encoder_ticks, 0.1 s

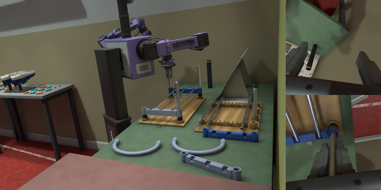R joints 94 30 82 126 -60 -100 96, 331 -34 161, 0 0 -100, -50 86 0, 16. L joints 149 81 60 126 -39 -103 43, 421 276 372, 32 -22 -92, 56 83 0, 94. Torso joints 832. Base. Camera -749 -1447 543, 49 83 -27, 84 -54 -12
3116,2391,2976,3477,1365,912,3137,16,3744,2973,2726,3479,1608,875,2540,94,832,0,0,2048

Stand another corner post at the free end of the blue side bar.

3123,2391,2974,3483,1368,915,3140,0,3746,2972,2727,3477,1611,872,2541,94,832,0,0,2048
